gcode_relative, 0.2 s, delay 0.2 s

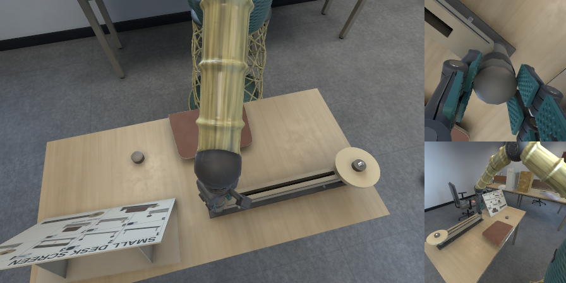R 897 -139 898, 1 0 -100, 53 -85 1, 41. Base. Camera 1043 -153 1507, -46 2 -89, 7 100 -1

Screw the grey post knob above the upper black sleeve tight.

G91 G1 X0.0 Y0.0 Z0.0 A0.0 B0.0 C0.0 S57.8
